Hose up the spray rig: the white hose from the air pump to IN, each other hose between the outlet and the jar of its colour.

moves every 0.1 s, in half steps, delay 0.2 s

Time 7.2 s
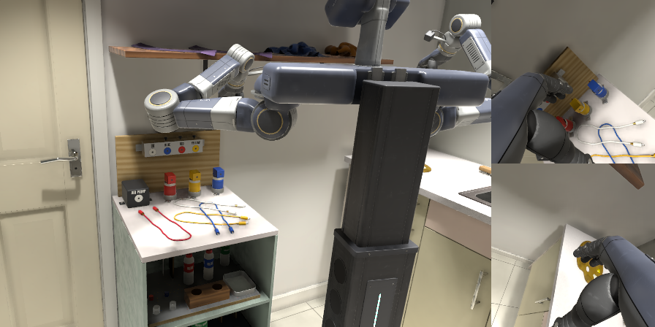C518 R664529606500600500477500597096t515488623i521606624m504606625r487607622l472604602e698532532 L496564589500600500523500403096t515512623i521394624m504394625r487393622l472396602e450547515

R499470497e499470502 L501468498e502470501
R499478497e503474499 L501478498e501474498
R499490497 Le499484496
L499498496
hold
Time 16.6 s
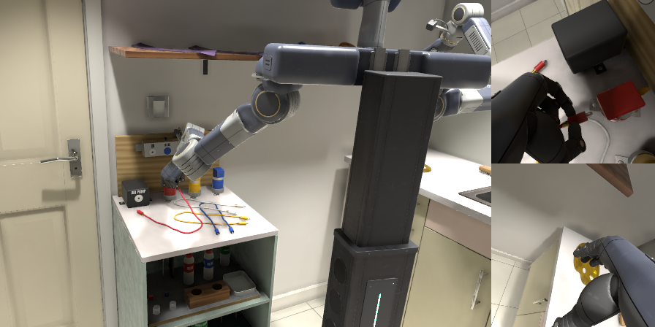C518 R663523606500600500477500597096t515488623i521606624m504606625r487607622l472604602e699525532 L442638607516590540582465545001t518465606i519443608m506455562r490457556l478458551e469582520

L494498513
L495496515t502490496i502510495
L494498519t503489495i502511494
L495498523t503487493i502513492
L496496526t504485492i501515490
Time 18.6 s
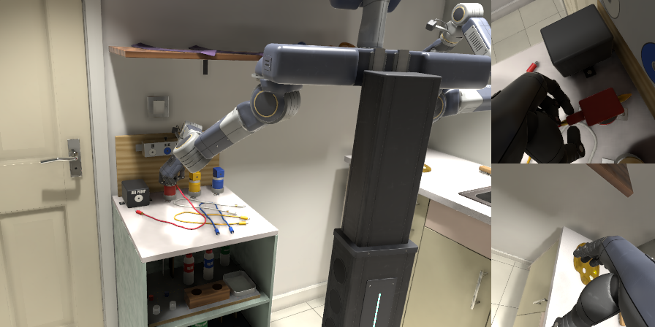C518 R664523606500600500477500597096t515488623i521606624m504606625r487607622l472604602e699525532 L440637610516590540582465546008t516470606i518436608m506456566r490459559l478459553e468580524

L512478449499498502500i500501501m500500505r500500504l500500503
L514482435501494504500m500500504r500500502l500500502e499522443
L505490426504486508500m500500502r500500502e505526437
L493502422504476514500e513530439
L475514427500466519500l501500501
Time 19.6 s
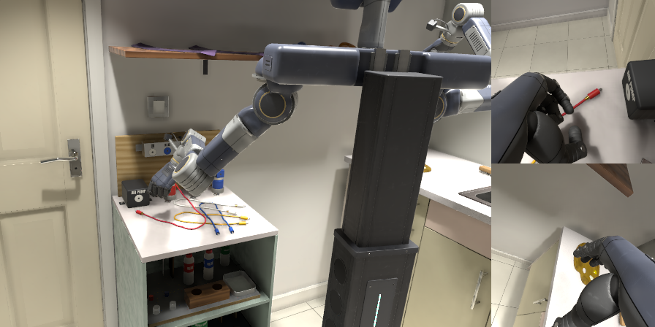C518 R664523606500600500477500597096t515488623i521606624m504606625r487607622l472604602e698525532 L429640579480592534561485577008t517470606i518436608m506456574r490459566l479461559e471590507

L479538481490486505500
L491524489495492503500
L497510495
L501502498
hold
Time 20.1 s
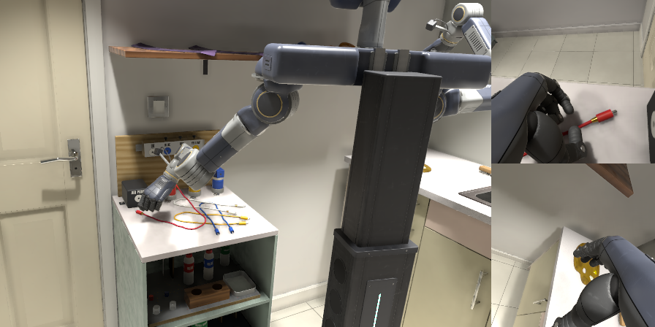C518 R663523606500600500477500597096t515488623i521606624m504606625r487607622l472604602e699525532 L423650574472593523551494586008t517470606i518436608m506456574r490459566l479461559e471588512

hold
L491506503
L481514509
L468520515498502499500
L463526518
L470526514
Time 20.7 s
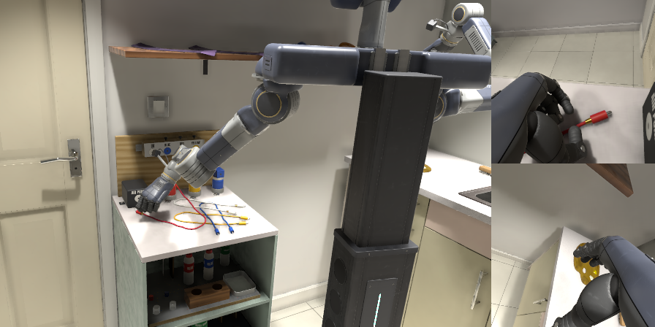C518 R664523606500600500477500597096t515488623i521606624m504606625r487607622l472604602e698525532 L419653576472594522551495586008t517470606i518436608m506456574r490459566l479461559e471587516

L483526507
L493520502
L499512497
L501506498
hold
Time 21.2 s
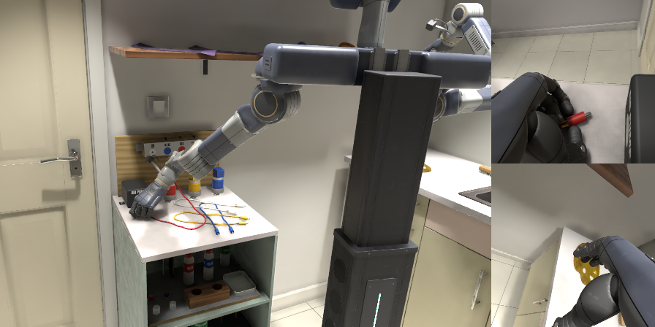C518 R664523606500600500477500597096t515488623i521606624m504606625r487607622l472604602e699525532 L414658579473594522552495585008t517470606i518436608m506456574r490459566l479461559e472585523

Li499499500
hold
Lt500496501i500504501
L503500497
L503498499
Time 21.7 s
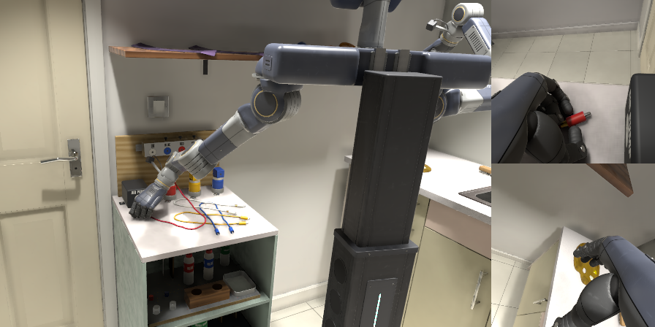C518 R664523606500600500477500597096t515488623i521606624m504606625r487607622l472604602e699525532 L414659579472594522552495585007t517469606i518437607m506456574r490459566l479461559e472585524

Lt501498500i501505500
Li501505500
Lt500501499i500502499
Lt501495496i501505496m500500498r500500498l500500499
Lt501490494i502509494m500500497r500500497l500500497
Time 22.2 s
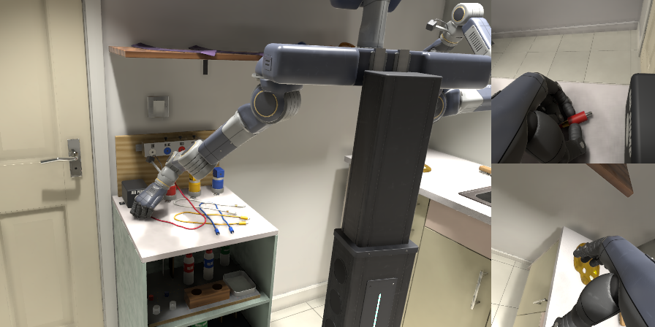C518 R664523606500600500477500597096t515488623i521606624m504606625r487607622l472604602e698525532 L415658579473594522552495585003t518467607i519442609m506456574r490459566l479461559e472585523

Lt501493496i501506496m500500497
Lt500497499i500503499m500500497r500500497l501500498
Lt500498499m500500497r500500497l501499498
L499496496m500500497l501499498
L501488496t500495499i501506498m500500497r500500497l500500498
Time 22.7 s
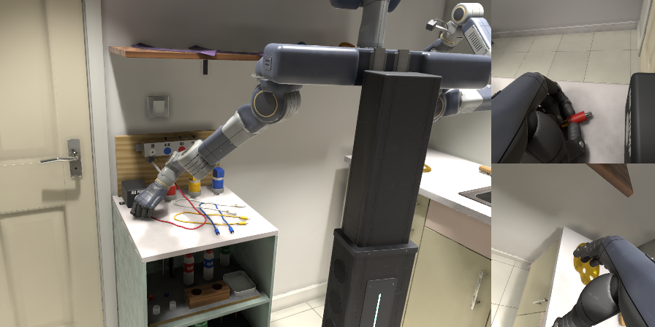C518 R663523606500600500477500597096t515488623i521606624m504606625r487607622l472604602e699525532 L415659579473594522552495585001t518465605i518442608m507456569r490459561l479460555e472585523

L503478497m500500497l500500498
L511460497502504501500
L521444498506506500500t501494497m500500497r500499498l500499498
L537432501511510499500i501506497e489508448
L555426507513516498500t501492496i502507496m500499498e492510447
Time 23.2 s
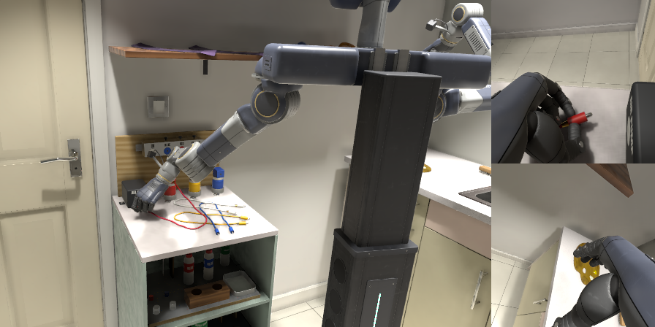C518 R663523606500600500477500597096t515488623i521606624m504606625r487607622l472604602e699525532 L417650579473593525554493584001t517466606i518443608m507456565r490459558l479459552e471586517

L569428513516520497500t501491496i502509495r499499499l500499499e501514452
L577430522520524498500t501490495i502510494e508514461
L580436532520526498500t501489495i501511494r500499499e508512473
L578438537518526495500t502488494i502512493r500499499e505506491
L570442549513526492500e496494513
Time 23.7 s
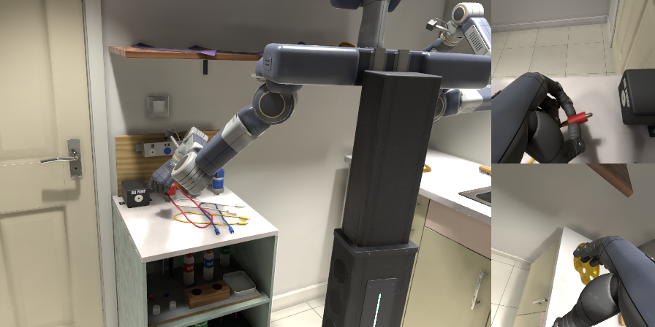C518 R664523606500600500477500597096t515488623i521606624m504606625r487607622l472604602e698525532 L436631584482588544569480570001t517465606i518443608m507455563r490458556l478458551e471589504

L558444562507526490500e488480538
L543448576498526485500t501490495i502510494e480464565
L527452586493526483500t501491496i502508495e478448583
L516460589490524484500t501490495i502510494e484442589
L505470583492520487500t501488494i502511493e494446584
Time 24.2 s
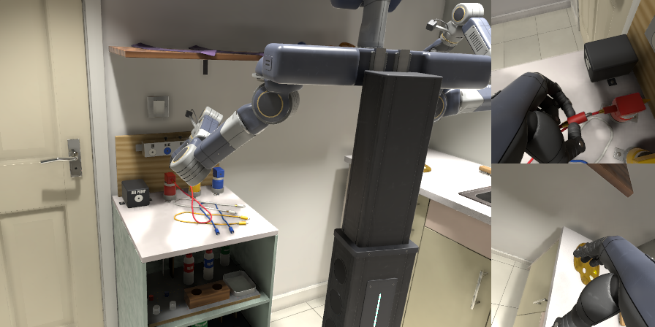C518 R664523606500600500477500597096t515488623i521606624m504606625r487607622l472604602e698525532 L451616603503588548580469551001t517465606i519443608m507455563r490457556l478458551e467582517

L497484568494514492500t502488494e502456568
L491494549497508495500
L490500531
L491504516500500500500t501490495i502510494
Lt501494497i501506496
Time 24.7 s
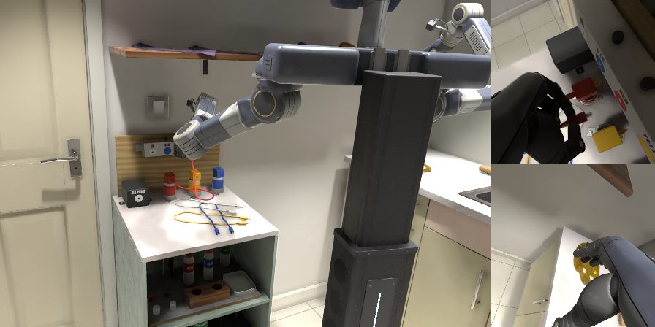C518 R664523606500600500477500597096t515488623i521606624m504606625r487607622l472604602e699525532 L451613620515589542583465543001t517465606i519444608m507455563r490457556l478458551e468572533

Lt501495498i501505497
L499500497
hold
hold
L494500506498498499500
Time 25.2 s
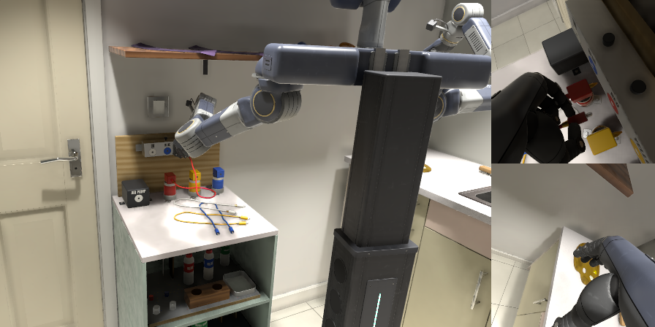C518 R664523606500600500477500597096t515488623i521606624m504606625r487607622l472604602e699525532 L451613621515589542583466544001t517465606i518443608m507455563r490457556l478458551e468571534

L489498515496498499500t501492497i502508496
L486496523497498497500t501492496i502508495
L486496525497496497500t501491496i501509495
L490498520i501509495
L491498514
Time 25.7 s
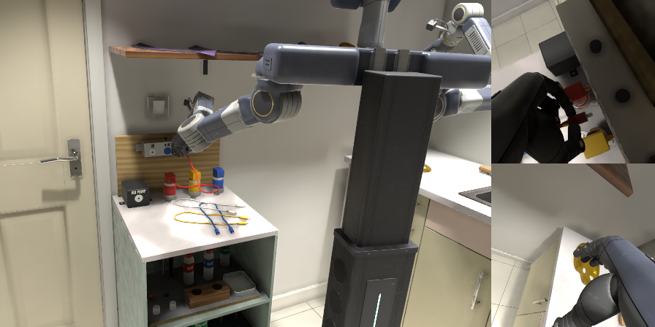C518 R664523606500600500477500597096t515488623i521606624m504606625r487607622l472604602e699525532 L448613626515590540582466547001t517465606i519443608m507455563r490457556l478458551e470567541

L492498512
L493496515t502490496i502510495
L493496521t504488494i502512493
L494498525t505487493i502514491
L494500519t505485492i502516490
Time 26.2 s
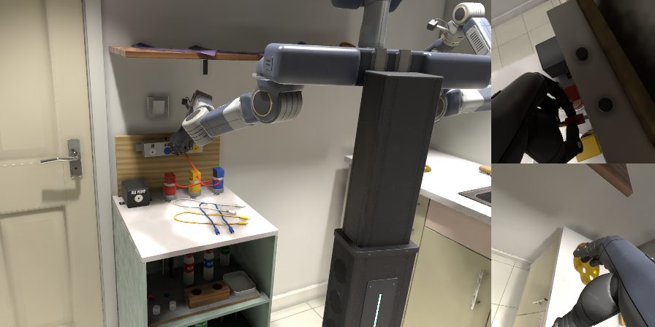C518 R664523605500600500477500597096t515488623i521606624m504606625r487607622l472604602e699525532 L446613630515590540581466547000t516465606i520443608m507455563r490457556l478458551e472564545

L495498517t505484491i502517488
Lt506482490i504519487
hold
Lt505482489i504519487
hold
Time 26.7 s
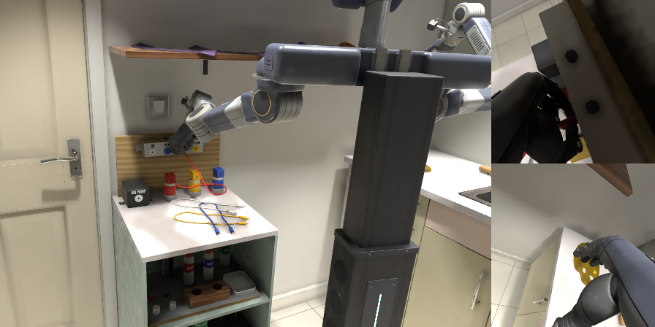C518 R664523605500600500477500597096t515488623i521606624m504606625r487607622l472604602e698525532 L446613631515591540581466547000t515464605i518443608m507455563r490457556l478458551e474563547

hold
hold
hold
hold
L498496506t505485492i503517490
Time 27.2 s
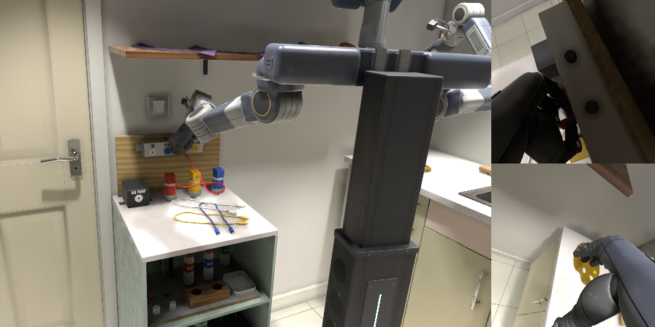C518 R664523605500600500477500597096t515488623i521606624m504606625r487607622l472604602e698525532 L446613632515591540581466548000t514464605i519443608m507455563r490457556l478458551e474563547

L500496500t502494497i501508496
L501498496t500501500i500499500
L502498494t500502500i500498500
L504498493t500503500i500497500
Lt500503501i500498500
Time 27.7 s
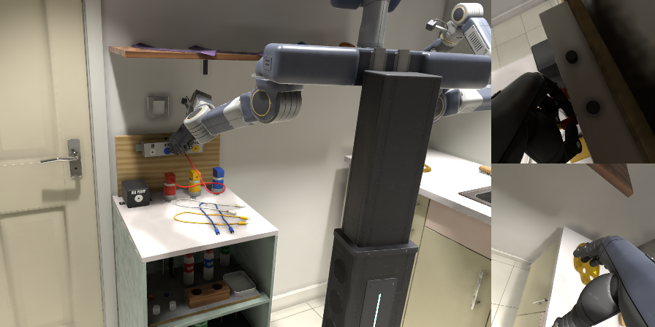C518 R663523606500600500477500597096t515488623i521606624m504606625r487607622l472604602e698525532 L446613631515590540581466547002t514465605i518441609m507455563r490457556l478458551e473564546

L504500489t500501500
L505500485502502501500i500499500
L504502482503502503500
L504502480503502503500t501500500i499499499m500501504r500502502l500501501e488512477
L505502483504504501500t502501500m500502507r500502506l501502505e488510479
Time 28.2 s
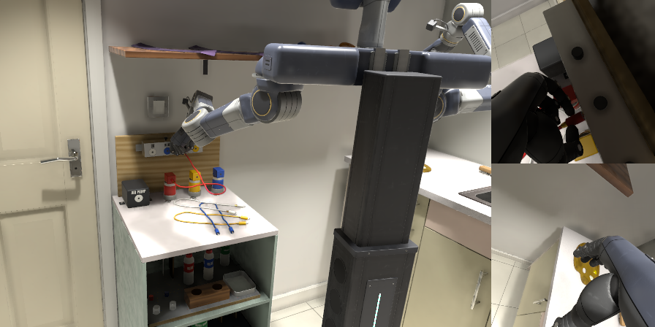C518 R664523606500600500477500597096t515488623i521606624m504606625r487607622l472604602e699525532 L447613629515590541582466546005t514467605i518438609m507455563r490457556l478458551e471566542

L504502487t503501501m500502507r500500505l500501504
L502500492502502501500m500500506r500500503l501502504
L501498496502500501500m500499504r500500502l501502503
Lm500500502r500500502l501501503
Lm500500502r500500502
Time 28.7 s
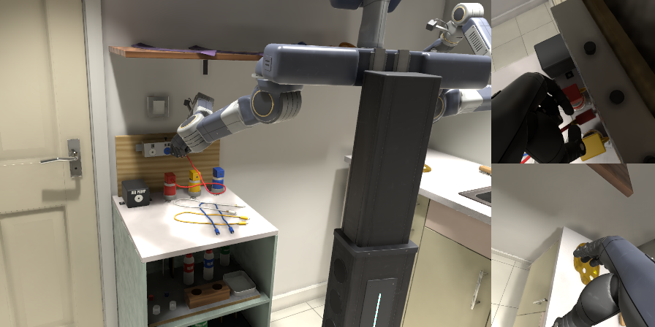C518 R664523606500600500477500597096t515488623i521606624m504606625r487607622l472604602e699525532 L448613626514589543584466543006t517468606i518438608m507457572r490459562l479461556e469569538

Lt501496500i501504500r500501503l500499502
L501498498t501495500i501505500r500501503l500500502
L503498499t500496500i500505500
Lt500503500i500505500
Li501505500
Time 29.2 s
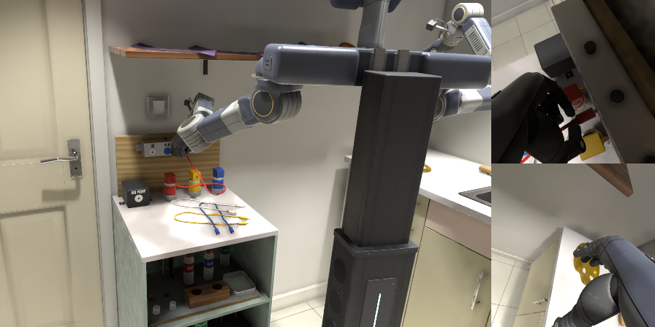C518 R664523606500600500477500597096t515488623i521606624m504606625r487607622l472604602e699525532 L448613626515589543583466543000t518464607i518442608m507457574r490460566l479461560e469569538

Lt500503500i501505500
Lt500498499i500502498
L499496497500500500500t501491496i501506495m500500498r500500498l500499498
L496494499t502485492i503511491m500500497r500500497l501500497
L492494504t502484492i503514491m500500497r500500497l501500497
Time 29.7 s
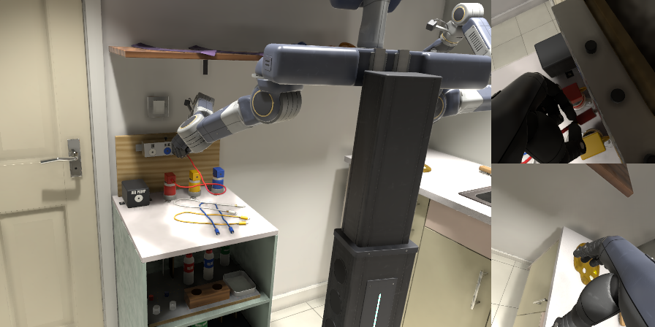C518 R664523606500600500477500597096t515488623i521606624m504606625r487607622l472604602e698525532 L448613626514589542583466543000t518465606i519447607m507457574r490460566l479461559e469569538

L491496510t502483490i503516489m500500497r500500497l501500497
L489494515t503482489i504517488m500500497r500500497
L487494521t503481488i504518487m500500497r500500497l500500498
L486496525m500500497r500500497l500500498
L485496527
